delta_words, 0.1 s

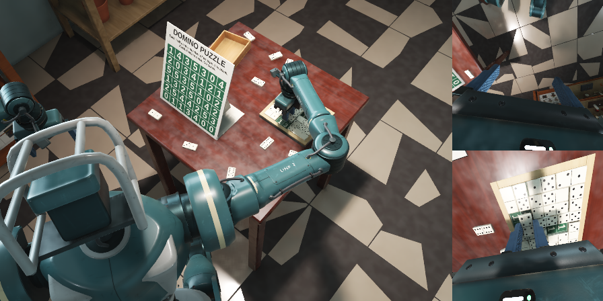R 161 1112 783, 1 100 0, 67 0 74, 23. L -507 919 562, 0 100 0, -95 0 -31, 110. Base. Camera 1879, -4 86 50, 100 4 0

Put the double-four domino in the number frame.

R down 1 tipaway 1 tipleft 1 close 10 B500500500
